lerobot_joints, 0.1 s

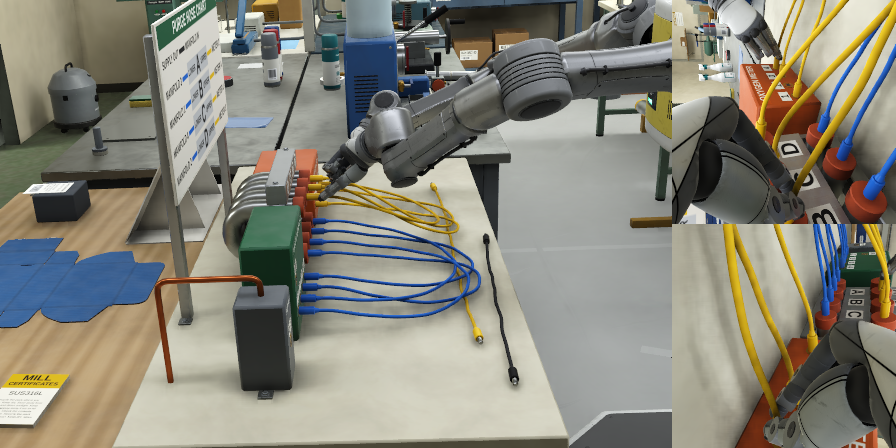R joints 47 54 -60 57 -44 33 43, 793 -335 50, 74 -4 -67, 1 100 -5, 0, tips 17 40 134, 18 58 136, 7 47 74, -11 45 66. L joints 88 41 -110 80 -2 -5 45, 794 24 151, 74 1 -67, 2 100 4, 0, tips 17 -39 135, 18 -57 136, 7 -48 68, -11 -46 60. Torso joints 766. Base. Camera 703 1628 724, 4 -93 -37, -100 -2 -5
{"right_j1.pos": 47.0, "right_j2.pos": 53.6, "right_j3.pos": -59.7, "right_j4.pos": 56.9, "right_j5.pos": -44.4, "right_j6.pos": 33.1, "right_j7.pos": 43.1, "right_grip.pos": 0, "right_thumb_x.pos": 16.9, "right_thumb_y.pos": 40.4, "right_thumb_z.pos": 134.2, "right_index_x.pos": 18.5, "right_index_y.pos": 58.1, "right_index_z.pos": 136.4, "right_middle_x.pos": 7.0, "right_middle_y.pos": 47.0, "right_middle_z.pos": 74.1, "right_ring_x.pos": -10.7, "right_ring_y.pos": 44.6, "right_ring_z.pos": 65.8, "left_j1.pos": 87.6, "left_j2.pos": 40.9, "left_j3.pos": -110.5, "left_j4.pos": 80.3, "left_j5.pos": -1.8, "left_j6.pos": -4.9, "left_j7.pos": 44.7, "left_grip.pos": 0, "left_thumb_x.pos": 16.6, "left_thumb_y.pos": -39.4, "left_thumb_z.pos": 135.0, "left_index_x.pos": 18.1, "left_index_y.pos": -56.8, "left_index_z.pos": 136.0, "left_middle_x.pos": 7.0, "left_middle_y.pos": -48.5, "left_middle_z.pos": 67.8, "left_ring_x.pos": -11.0, "left_ring_y.pos": -46.4, "left_ring_z.pos": 60.0, "t1.pos": 765.6, "forward.pos": 0.0, "left.pos": 0.0, "turn_left.pos": 0.0}

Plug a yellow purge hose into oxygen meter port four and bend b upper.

{"right_j1.pos": 47.2, "right_j2.pos": 53.0, "right_j3.pos": -59.3, "right_j4.pos": 56.0, "right_j5.pos": -44.1, "right_j6.pos": 33.2, "right_j7.pos": 42.3, "right_grip.pos": 0, "right_thumb_x.pos": 18.9, "right_thumb_y.pos": 59.4, "right_thumb_z.pos": 128.3, "right_index_x.pos": 20.9, "right_index_y.pos": 38.0, "right_index_z.pos": 129.0, "right_middle_x.pos": 7.0, "right_middle_y.pos": 47.0, "right_middle_z.pos": 74.3, "right_ring_x.pos": -10.6, "right_ring_y.pos": 44.6, "right_ring_z.pos": 65.9, "left_j1.pos": 87.1, "left_j2.pos": 41.0, "left_j3.pos": -110.0, "left_j4.pos": 79.6, "left_j5.pos": -2.0, "left_j6.pos": -5.0, "left_j7.pos": 44.3, "left_grip.pos": 0, "left_thumb_x.pos": 21.7, "left_thumb_y.pos": -80.6, "left_thumb_z.pos": 113.9, "left_index_x.pos": 25.8, "left_index_y.pos": -16.7, "left_index_z.pos": 112.0, "left_middle_x.pos": 7.0, "left_middle_y.pos": -48.3, "left_middle_z.pos": 67.7, "left_ring_x.pos": -11.0, "left_ring_y.pos": -45.5, "left_ring_z.pos": 60.6, "t1.pos": 765.6, "forward.pos": 0.3, "left.pos": 0.0, "turn_left.pos": 0.0}
